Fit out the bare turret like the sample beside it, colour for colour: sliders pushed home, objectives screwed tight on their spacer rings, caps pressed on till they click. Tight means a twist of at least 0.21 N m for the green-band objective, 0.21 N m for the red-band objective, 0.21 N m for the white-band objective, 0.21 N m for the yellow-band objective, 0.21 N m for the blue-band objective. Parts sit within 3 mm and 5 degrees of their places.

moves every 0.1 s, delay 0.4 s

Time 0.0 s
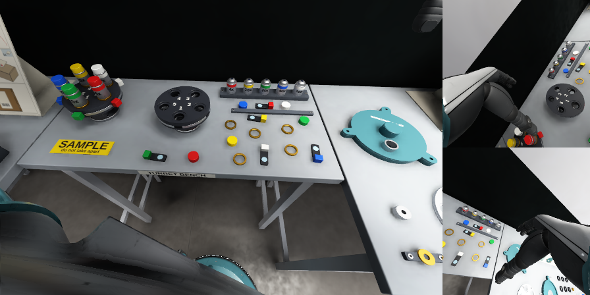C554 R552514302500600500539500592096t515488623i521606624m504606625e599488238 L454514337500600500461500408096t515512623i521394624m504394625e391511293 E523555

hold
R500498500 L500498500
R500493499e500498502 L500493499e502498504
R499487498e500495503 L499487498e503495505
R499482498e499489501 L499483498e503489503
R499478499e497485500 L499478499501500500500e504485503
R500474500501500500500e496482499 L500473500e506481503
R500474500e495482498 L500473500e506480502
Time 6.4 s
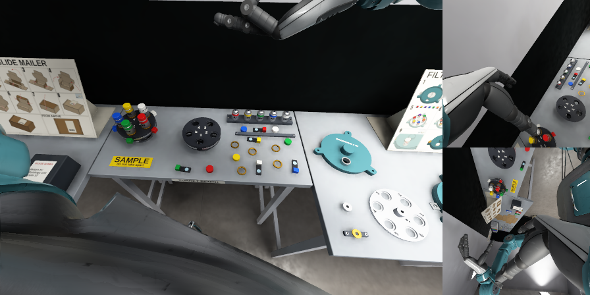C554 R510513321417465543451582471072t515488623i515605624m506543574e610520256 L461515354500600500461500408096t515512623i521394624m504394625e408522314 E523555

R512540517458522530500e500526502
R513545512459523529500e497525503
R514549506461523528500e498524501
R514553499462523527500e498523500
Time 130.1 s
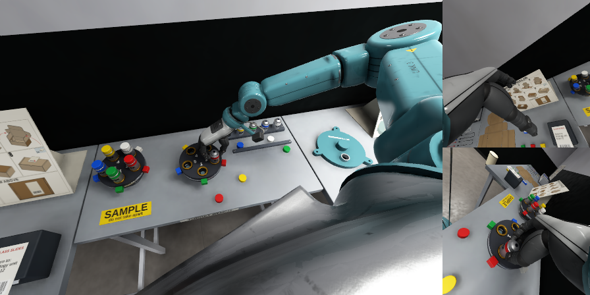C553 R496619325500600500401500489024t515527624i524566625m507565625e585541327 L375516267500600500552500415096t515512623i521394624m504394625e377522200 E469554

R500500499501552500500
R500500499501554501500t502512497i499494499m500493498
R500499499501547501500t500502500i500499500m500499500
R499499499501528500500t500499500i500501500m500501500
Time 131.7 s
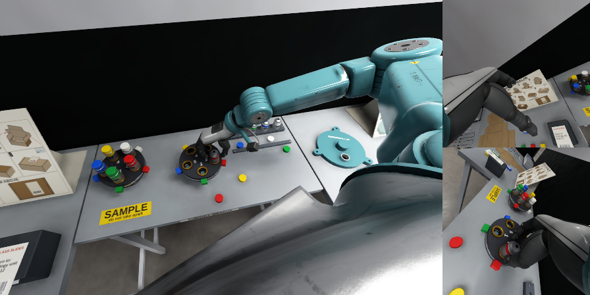C553 R497618325501600500400501504039t515520624i524573625m507575625e589546325 L375516267500600500552500415096t515512623i521394624m504394625e377522200 E469554

R499499499499456500500
R499500500500450500500e463507511
R499500500500444500500
R499500500500441500500e448504509
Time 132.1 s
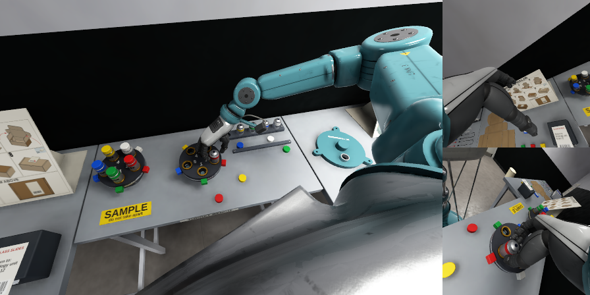C553 R497618325501600501411501454038t515520624i524573625m507574625e583543328 L375516267500600500552500415096t515512623i521394624m504394625e377522200 E469554

R500500499500440500500
R500500500501440499500e449498502
R500501500501440499500
R500500501502440499500e459494497
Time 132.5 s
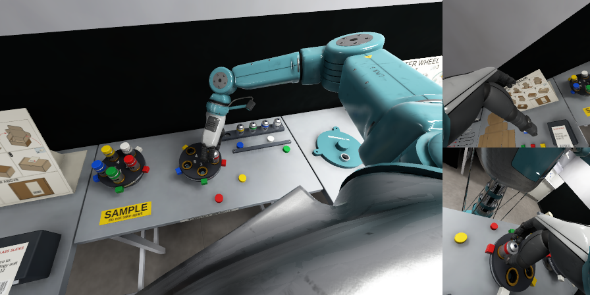C553 R496618325499600500468500405038t515520624i524573625m507574625e568546332 L375516267500600500552500415096t515512623i521394624m504394625e377522200 E469554

R501500501502442499500t500503500i500497500m500497500
R501502501501450499500t500505500i500495500m500495500
R500504500501464500500t500505500i500495500m500495500e484495497
R500503500501493500500t500505500i500495500m500495500
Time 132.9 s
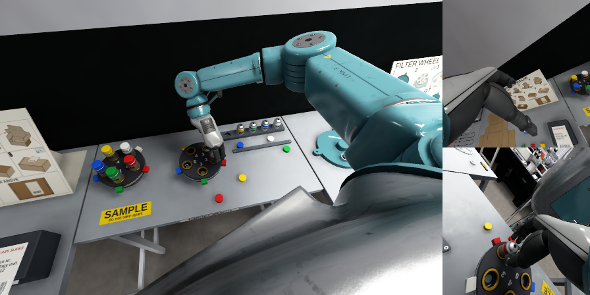C553 R496618325499600499553499415038t515520624i524573625m507574625e547547333 L375516267500600500552500415096t515512623i521394624m504394625e377522200 E469554

R500501501501522500500t500499500i500495500m500495500
R501501501500543500500i500495500m500495500
R501501501500554500500t501504499i499498499m500499499e527505504
R500500500500559500500t501513497i499495498m499496498
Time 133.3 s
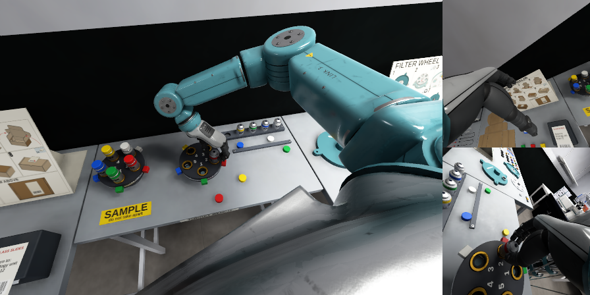C553 R496619325500600500593500462029t515524624i524569625m507569625e536545332 L375516267500600500552500414096t515512623i521394624m504394625e377522200 E469554

R499499500500560500500t502521495i499493498m499492497
R499500500500560501500t502522494i499490497m499490496e549501500
R500499500500559501500t502514496i499493498m500493497
R500499500500559501500e552495493
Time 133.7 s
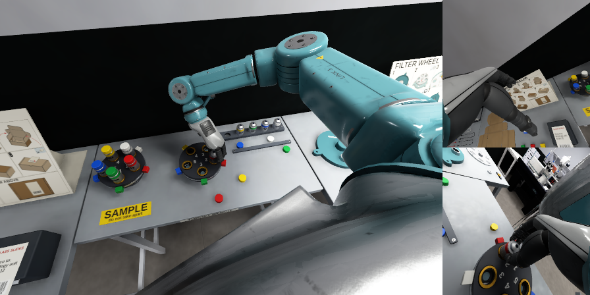C553 R497619325500600500550500414027t515524624i524566625m507567625e543547333 L375516267500600500552500414096t515512623i521394624m504394625e376522200 E469554

R500499500499558500500t502516496i498493498m500492497
R500499500499552501500t502518495i498492498
R500499500500546501500t502520494i498490497m500491496e531486491
R500499500501542500500
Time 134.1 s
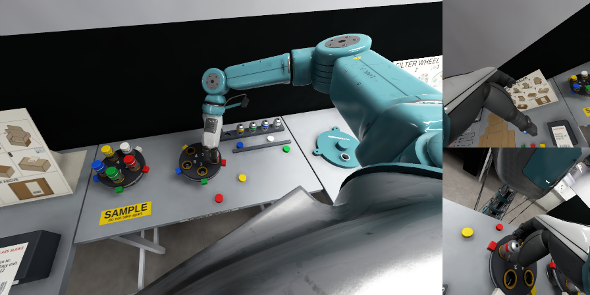C553 R496619325500600501464501407024t514526624i525565625m506566625e563548333 L375516267500600500552500414096t515512623i521394624m504394625e376522200 E469554

R500499500500537500500
R500499500500532501500
R500499499500531500500e514510493
R500499499499533500500e515526490
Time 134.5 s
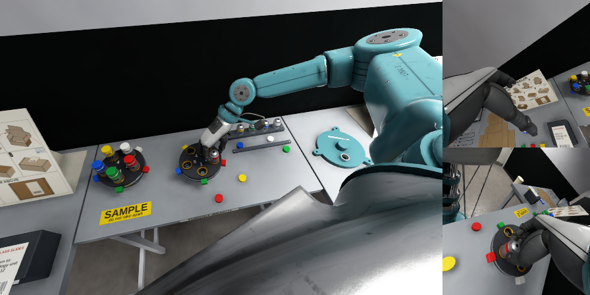C553 R496619325501600500410501457024t514527624i524566625m506566625e580544329 L375516267500600500552500414096t515512623i521394624m504394625e376522200 E469554

R500500499499538500500e512532490
R500499500500542500500e504536491
R500499500501548500500
R500499500501555500500t505518495i498491498
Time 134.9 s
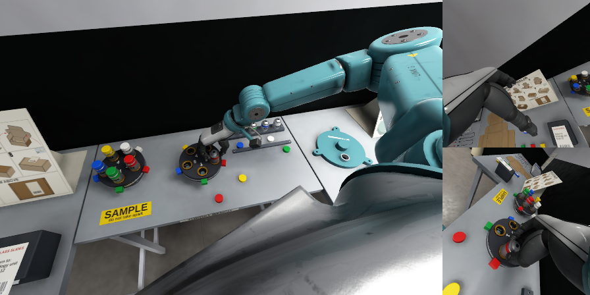C553 R496619325501600500400501504024t513527624i524565625m506566625e586543326 L375516267500600500552500414096t515512623i521394624m504394625e377522200 E469554

R500499500501553500500t502509498i499496499m500495499
R500499500500544500500t499500500i500499500m500500501
R500498500500520500500t499499500i500501500m500501500
R501496500500489499500t500499500i500502500m500502500
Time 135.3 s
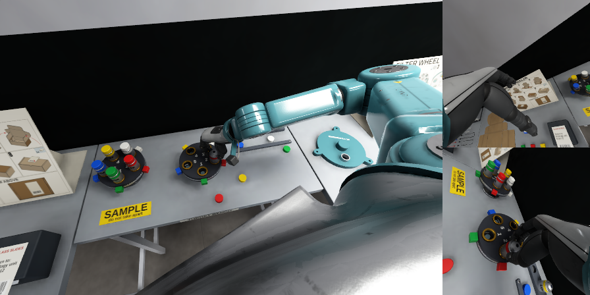C553 R496619325500600500423500564024t513527624i524565625m506567625e588557323 L375516267500600500552500414096t515512623i521394624m504394625e377522200 E469554

R501497500500464499500t500498500i500502500m500502499
R501499500500449499500t500497500i500503500m500503500
R501501499500446499500t501496500i500505500m500504500e529470495
R500500500500451500500e516467501
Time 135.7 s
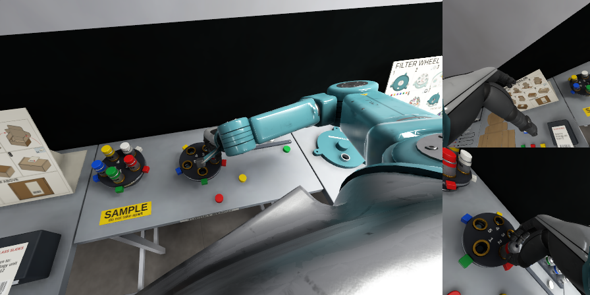C553 R496618325499600500459500591028t513525624i525567625m506568626e577566325 L375516267500600500552500415096t515512623i521394624m504394625e377522200 E469554

R500500500499456501500t502498500i499503500e502463507
R501500501499461501500e493467509
R500499502500465500500e489475509
R500500502500468500500
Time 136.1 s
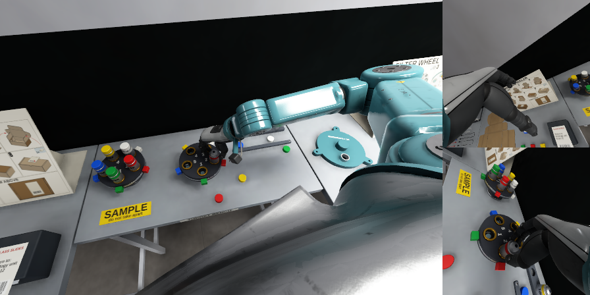C553 R496618325501600500414501550033t513522624i525570625m506571625e588556323 L375516267500600500552500414096t515512623i521394624m504394625e376522200 E469554

R500500501500467500500
R500501500500463500500
R499500499500459500500
R499500499500455500500e469506511
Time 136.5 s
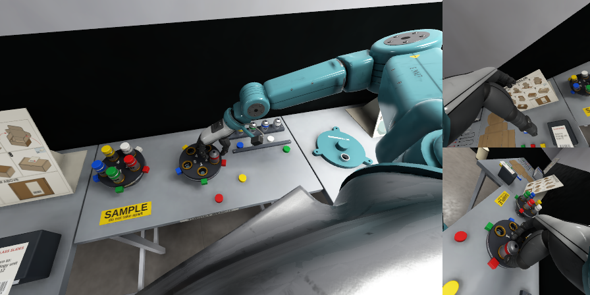C553 R497618325500600500401500488037t515520624i524573625m507573625e587543326 L375516267500600500552500414096t515512623i521394624m504394625e377522200 E469554

R500500500500448500500
R500499500500442500500
R499500500500440499500e446503508
R500500500501440499500
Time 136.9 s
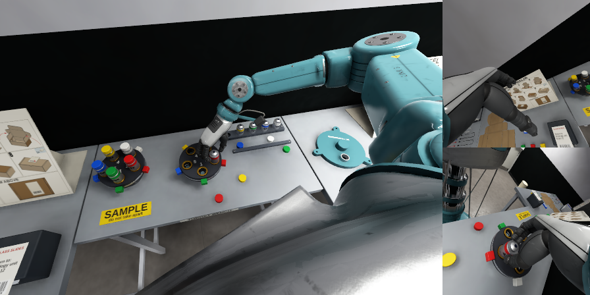C553 R497618325500600500423500437037t515520624i524573625m507573625e580545329 L375516267500600500552500415096t515512623i521394624m504394625e376522200 E469554

R500500500501441499500e450497501
R500501500501441499500
R500500501501440499500e460494496
R500501501501443499500t500504500i500495500m500495500
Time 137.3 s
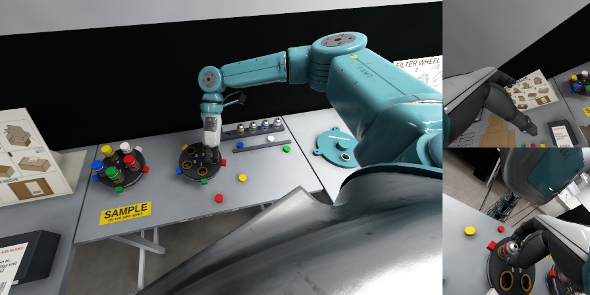C553 R496617325499600500497500400038t515520624i524573625m507573625e561547333 L375516267500600500552500415096t515512623i521394624m504394625e377522200 E469554

R500503500502453500500t500505500
R501504501502466500500i500495500m500495500
R501502501501483500500t500504500i500495500m500495500e492495499
Rt500499500i500495500m500495500
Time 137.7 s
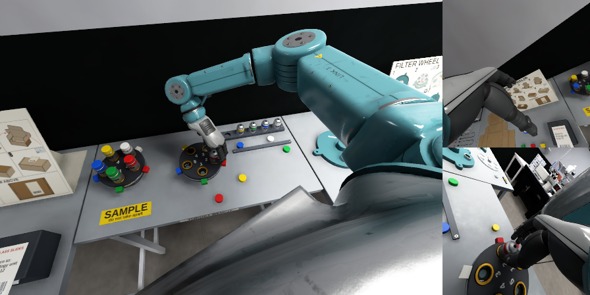C553 R496618325499600499567500426038t515520624i524573625m507573625e542546333 L375516267500600500552500415096t515512623i521394624m504394625e377522200 E469554

Ri500499500m500498500
R500500500500500500500t501506499i500497499m500497499
Rt501516497i499494498m500495498
Rt502522494i499490497m499491496
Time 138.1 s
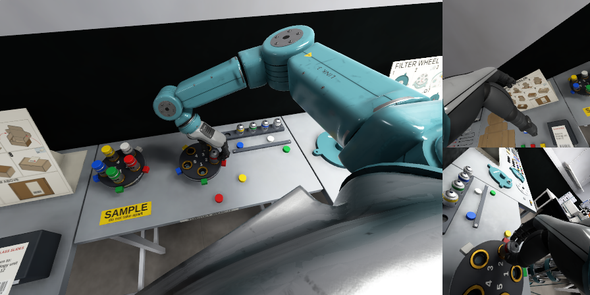C553 R496619325500600500595500469027t515524624i524567626m507567626e536545332 L375516267500600500552500415096t515512623i521394624m504394625e377522200 E469554

R500500500500506500500
R500500500500519500500t502521494i498488497m499489496
R500500500500534500500m500490496
R500500500500548500500
R500500500500556500500e530505504
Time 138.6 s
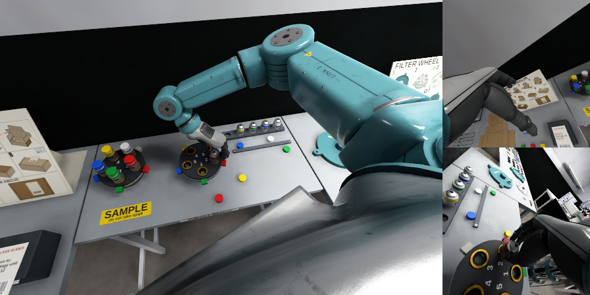C553 R496619325500600500595500469025t515526624i524566625m506565625e536544332 L375516267500600500552500415096t515512623i521394624m504394625e377522200 E469554

R500500500500559500500
R500500500500559500500e545501502
R501500500500559501500
R501500500500560501500e552497496
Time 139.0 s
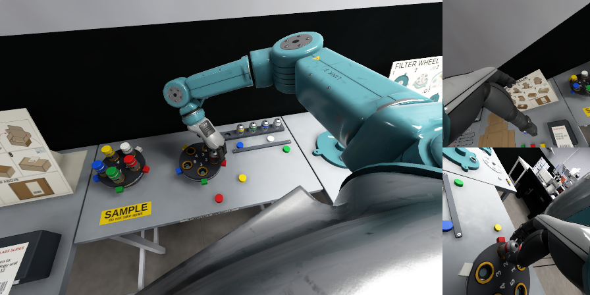C553 R496619325500600500563500422024t515526624i524565626m506565625e541547333 L375516267500600500552500414096t515512623i521394624m504394625e377522200 E469554

R501500500500560501500
R501500500500557501500
R501500500499550501500e539492489
R501500500500545501500e526484492
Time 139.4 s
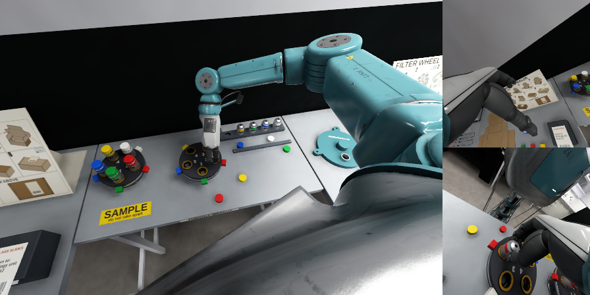C553 R496618325500600501490501400024t514526624i524565626m506565625e559547333 L375516267500600500552500414096t515512623i521394624m504394625e377522200 E469554

R501500500500540500500
R501500500500535500500
R501500499500531500500e515503493
R501500498500530501500e515516491
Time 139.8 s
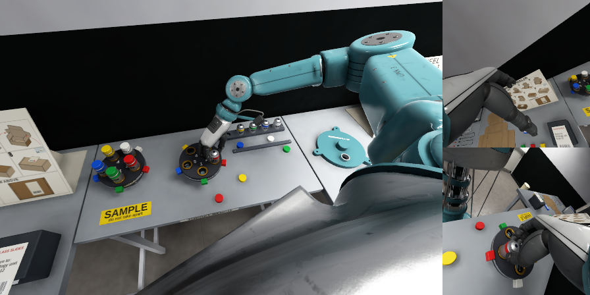C553 R496619325501600500415501447024t514526624i524565626m506565625e578545329 L375516267500600500552500414096t515512623i521394624m504394625e377522200 E469554

R501501498501534500500e514527490
R500500498501539500500e509534490
R500500499501543500500e502537492
R501500499501549500500
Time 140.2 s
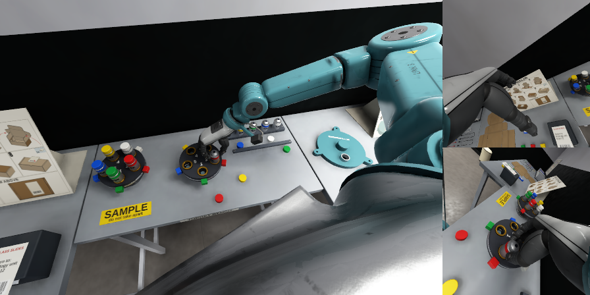C553 R496619325501600499400501496024t514526624i524565626m506565625e586542327 L375516267500600500552500414096t515512623i521394624m504394625e377522200 E469554

R500500499501554500500t504516496i499491497m500492497
R500500499501550500500t501506499i499496499m500497499
R500499499501539500500t499500500i500501500m500501500
R500498499501512500500t499499500m500501500
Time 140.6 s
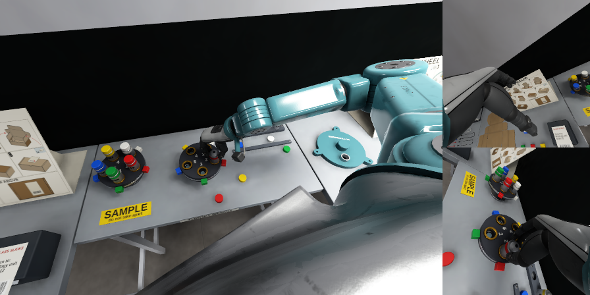C553 R496619325501600499415501553024t514527624i524565626m506566625e589554323 L375516267500600500552500415096t515512623i521394624m504394625e377522200 E469554

R500496499501483500500t500498500i500501500m500501500
R500497500501463499500t500498500i500502500m500502500
R500499500500452499500t500495500i499506500m500505500
R500500499500450500500t501496500i499507500m500506500
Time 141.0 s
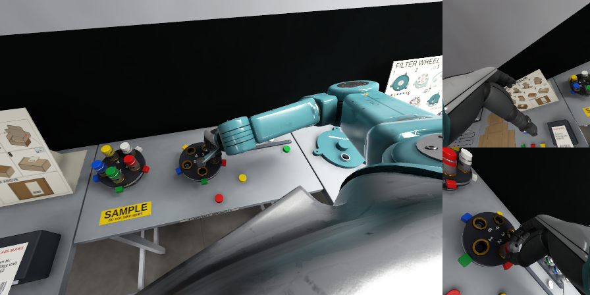C553 R497619325500600499461501592026t513526624i524566626m506567625e577566324 L375516267500600500552500415096t515512623i521394624m504394625e377522200 E469554

R500499500500452501500t502497500i500504500m500504500e517471499
R500499500500456501500
R500499501500460501500
R500500501500462500500
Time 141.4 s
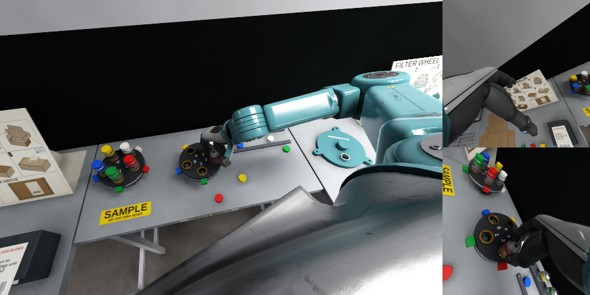C553 R497618325501600500420501559034t513522624i524571626m506571626e586560323 L375516267500600500552500414096t515512623i521394624m504394625e377522201 E469554

R499499501500463500500
R499499501500461500500
R499500500499459500500
R500500499499455500500
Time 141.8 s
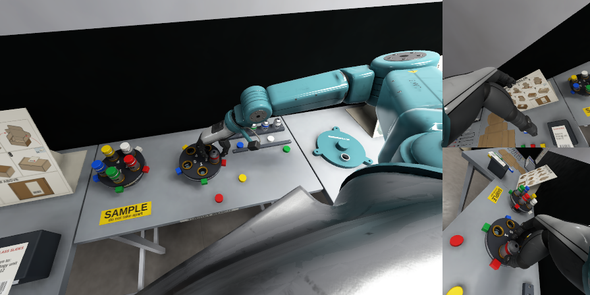C553 R497618325501600500400501507039t515520624i524574626m506574626e590550323 L375516267500600500552500414096t515512623i521394624m504394625e377522200 E469554

R500500499500450500500
R499500499500447500500e456505512
R499500499500446500500
R500500500500446500500
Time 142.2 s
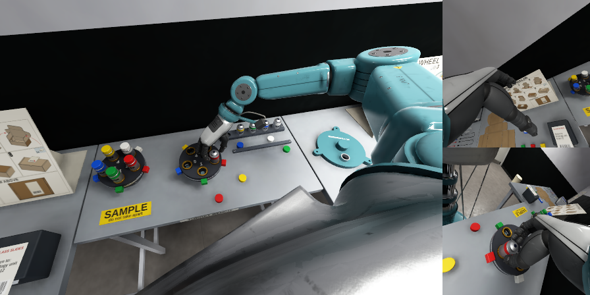C553 R497618325500600500417500445039t515520624i524574626m506574626e583550327 L375516267500600500552500415096t515512623i521394624m504394625e377522200 E469554

R500500500501446499500e452497505
R500500500501446499500e454491503
R500500500501447499500t500503500i500496499m500497499
R501502500501454499500t500506500i500493499m500494499
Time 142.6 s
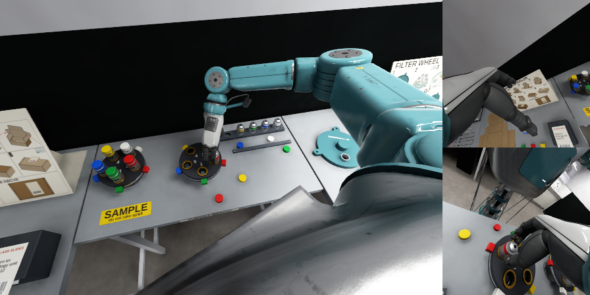C553 R496618325499600500480499402039t515520624i524574626m506574626e566553331 L375516267500600500552500415096t515512623i521394624m504394625e377522200 E469554

R501504501502465499500m500495500e478496498
R501503501501487499500t500505500i500495500m500496500
R500501500501510500500t500499500i500496500m500496500
R500501500501526500500i500501500m500495500
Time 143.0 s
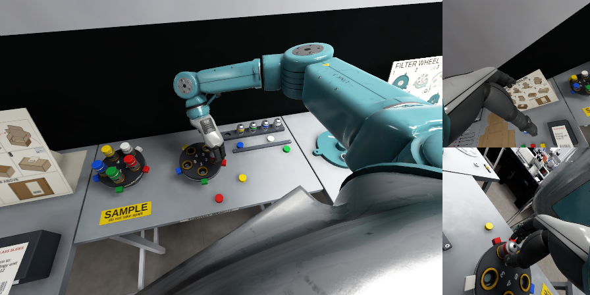C553 R496618325499600499554499416036t515521624i524572625m506572625e547551333 L375516267500600500552500415096t515512623i521394624m504394625e377522200 E469554

R500501500500533500500m500495500
R500500501500531500500t501509498i499497499m500498499
R500500501500525500500t502517496i499492498m500495497e518499501
R500500500500515500500t502523494i498489498m499491496
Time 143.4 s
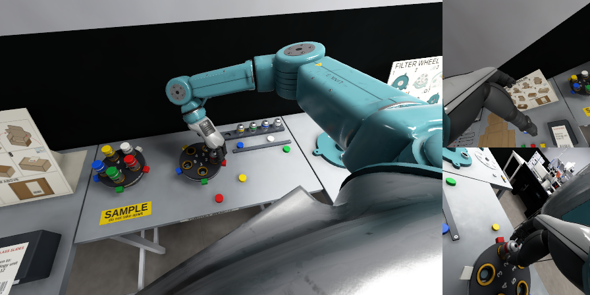C553 R497619325500600500561500421028t515524625i524566625m506567625e543551332 L375516267500600500552500415096t515512623i521394624m504394625e377522200 E469554

Rt502515497i499493499m499492497
Rt502513497m499493497
hold
R500500500500501501500t502516496i499492498m500493497
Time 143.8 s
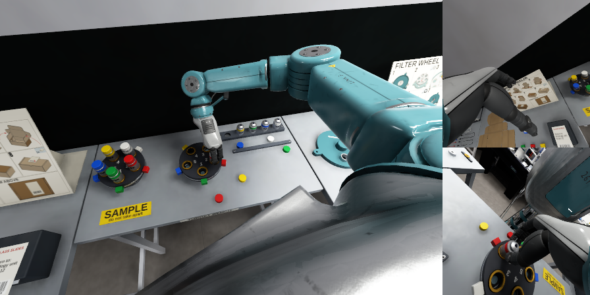C553 R496619325500600500524500403025t514526624i524566625m507566625e551552333 L375516267500600500552500414096t515512623i521394624m504394625e377522200 E469554

R500500500500509500500t503524493i498489497m500490496
R500500500500517500500t503525492i498488496m500489496
R500500500500521500500t503526492i498487496m500488496
R500500500500523500500
R500500500500523500500
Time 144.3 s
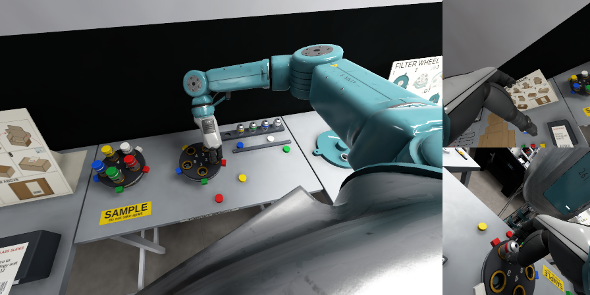C553 R497619325500600500522500402024t514526624i524565625m506565625e553552333 L375516267500600500552500415096t515512623i521394624m504394625e377522200 E469554

R500500500500523501500e522497498
R500500500500522501500
R500500500500522500500
R500500500500523500500
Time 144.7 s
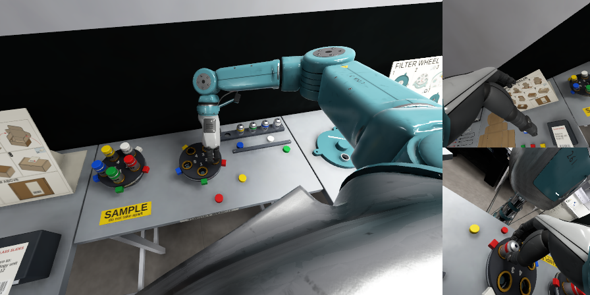C553 R496619325501600500493500400024t514526624i524565625m506565625e559553332 L375516267500600500552500414096t515512623i521394624m504394625e377522200 E469554

R500500500500523500500
R500500500500522501500
R500500500500522501500
R500500500500522500500e518495495
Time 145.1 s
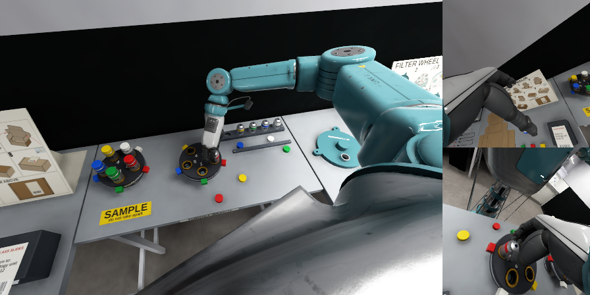C553 R496619325500600500460500408024t514527624i524565625m506565625e568552331 L375516267500600500552500414096t515512623i521394624m504394625e377522200 E469554

R500500500499522500500
R500500500499523500500
R500500500500523500500
R500500500500522500500
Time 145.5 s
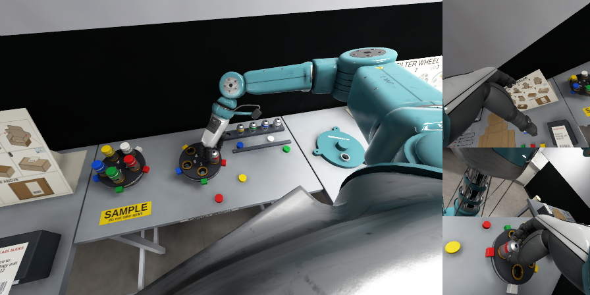C553 R496619325500600500432500427024t514526624i524565625m506565625e577551329 L375516267500600500552500414096t515512623i521394624m504394625e377522200 E469554

R500500500500522500500e512493496
R500500500500523500500
R500500500500523500500
R501500500500523500500
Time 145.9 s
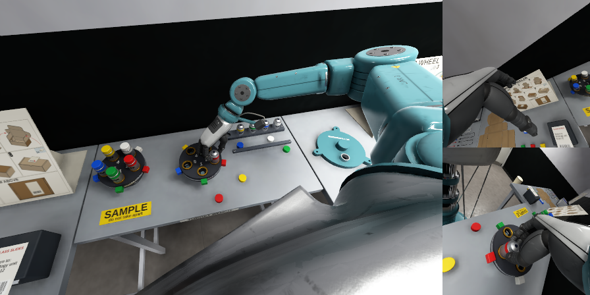C553 R496619325500600500411500454024t514527624i524565625m506565625e583550327 L375516267500600500552500414096t515512623i521394624m504394625e377522200 E469554

R501500500500523500500t506527491i498486496m499487495
R500500500500523500500t507530489i498485495m499485494
R500500500500523500500t509534487i497483494m499483492
R500500500499524500500t510535486m499482492
